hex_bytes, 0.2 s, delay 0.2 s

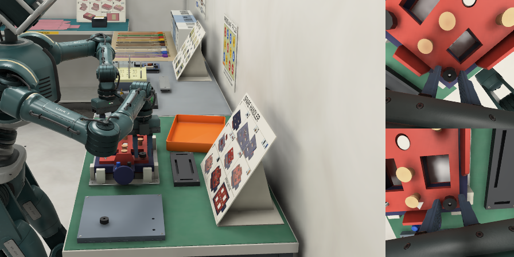R -151 688 1653, 1 100 -1, 97 -1 25, 32. L -291 689 1869, 0 100 0, -80 0 -60, 32. Base. Camera 763, 1 34 94, 100 -2 0

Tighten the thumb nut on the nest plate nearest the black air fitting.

7FB8048067FD8042F8B4B8008008008037FF2F8B4B800800800
